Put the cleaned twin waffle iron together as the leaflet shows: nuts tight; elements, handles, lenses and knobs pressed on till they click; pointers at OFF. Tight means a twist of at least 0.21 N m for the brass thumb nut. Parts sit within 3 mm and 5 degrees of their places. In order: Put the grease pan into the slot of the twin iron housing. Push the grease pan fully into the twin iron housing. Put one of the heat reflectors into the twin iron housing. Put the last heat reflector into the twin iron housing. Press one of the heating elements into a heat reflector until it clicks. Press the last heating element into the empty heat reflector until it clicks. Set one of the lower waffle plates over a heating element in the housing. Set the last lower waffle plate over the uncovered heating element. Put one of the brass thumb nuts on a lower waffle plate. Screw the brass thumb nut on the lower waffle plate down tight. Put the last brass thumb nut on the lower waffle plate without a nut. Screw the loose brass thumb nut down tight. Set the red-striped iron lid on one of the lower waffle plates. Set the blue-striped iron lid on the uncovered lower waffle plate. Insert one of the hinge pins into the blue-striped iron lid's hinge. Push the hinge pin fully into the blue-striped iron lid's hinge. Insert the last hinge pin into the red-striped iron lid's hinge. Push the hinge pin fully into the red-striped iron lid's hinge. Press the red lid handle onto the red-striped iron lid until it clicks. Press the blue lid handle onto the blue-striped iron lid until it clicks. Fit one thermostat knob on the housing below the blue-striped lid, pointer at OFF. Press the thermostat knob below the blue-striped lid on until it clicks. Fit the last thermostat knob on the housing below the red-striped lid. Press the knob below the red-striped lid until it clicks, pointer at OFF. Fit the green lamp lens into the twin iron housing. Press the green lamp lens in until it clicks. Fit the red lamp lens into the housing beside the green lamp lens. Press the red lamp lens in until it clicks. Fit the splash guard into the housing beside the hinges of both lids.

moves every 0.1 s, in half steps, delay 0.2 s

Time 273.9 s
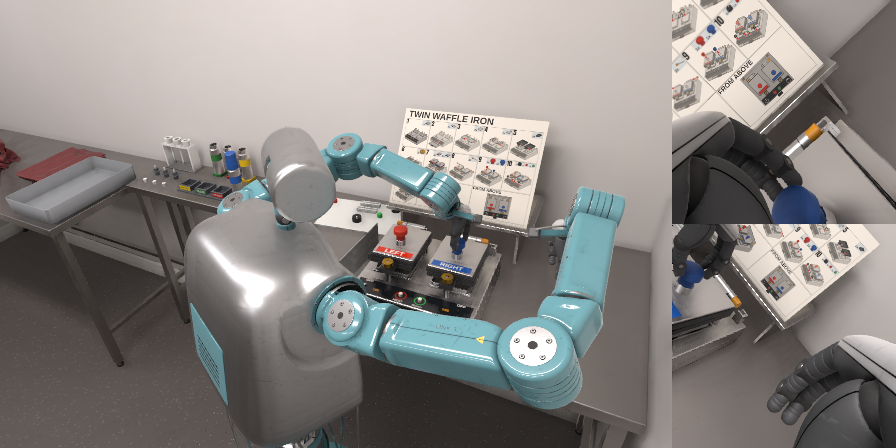C533 R596653437500600500528500596034t515522625i523571626m506571625e553627357 L560675495502600500450501413032t514477624i525430625m505429625e495624525

Lt501508500i500492500m500492500
Li499493500m501493500
Lt501505500i499496500m501496500
Lt500501500m501501500
L500494500501500502500
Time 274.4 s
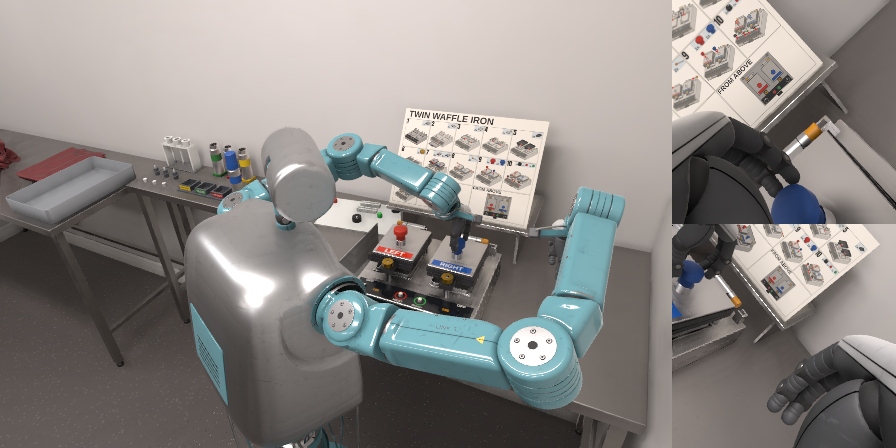C533 R596653437500600500528500596034t515522625i523571626m506571625e553627357 L560675495502600500450501413046t515483624i524423625m506422625e495624525

L497478499t500499500
L490464508501498502500
L480458532500492500500
L466466561500486500500t500498500i500501500m500501500e468466543
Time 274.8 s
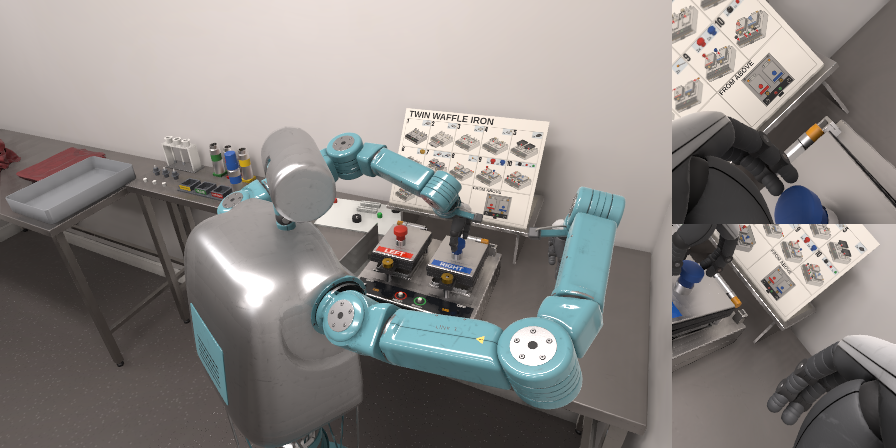C533 R596653437500600500528500596034t515522625i523571626m506571625e553627357 L560672495501600500450501413045t515483624i524424625m506423625e495622525

L450486591498480501500t501493499i500504499m500503499e453466566
L438504609499476503500t500498500i500501500m500501500e446482580
L434516615501474502500t500501500e441498584
L436526614501474502500e434490573
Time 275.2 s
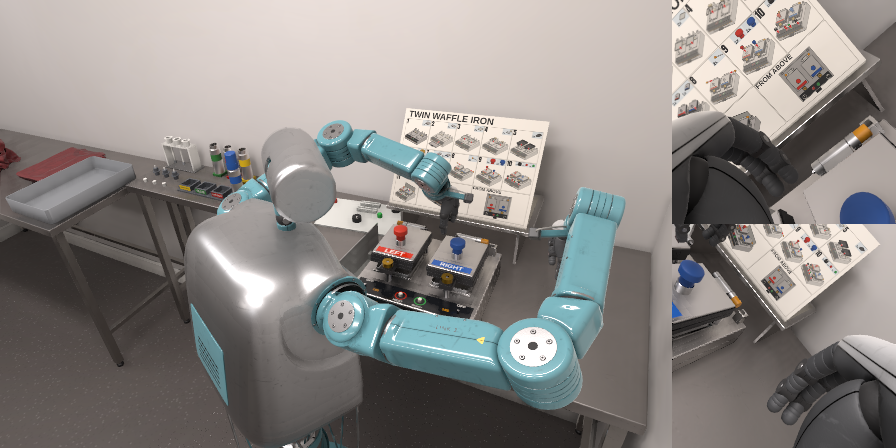C533 R596653437500600500528500596034t515522625i523571626m506571625e553627357 L552667510501600500460500408039t515479624i524426625m506425625e485616539

L437532611501474502500e432494568
L436534609501474502500e433508565
L438538611501474502500e436522562
L438540611501474502500e434524556
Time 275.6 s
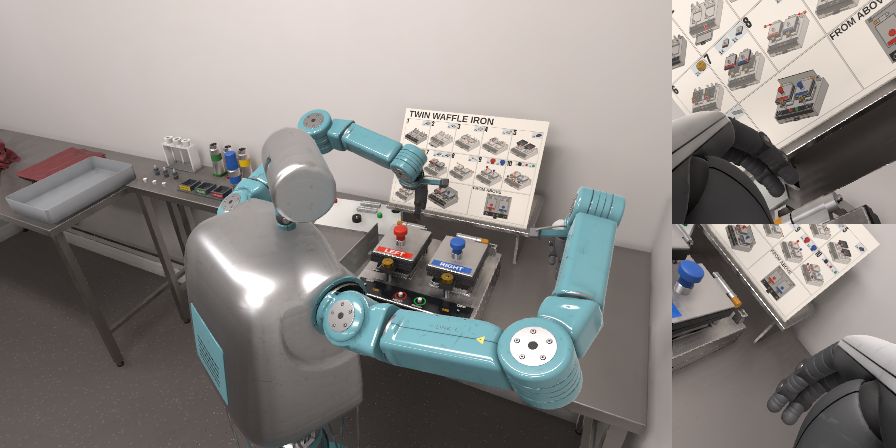C533 R596653437500600500528500596034t515522625i523571626m506571625e553627357 L537672535500600500479500402042t515481624i524425625m506425625e471617554

L438542609500476500500e434526550
L438544609500476500500e430530547
L440546608501476502500e436530538
L440550608501476502500e442532532
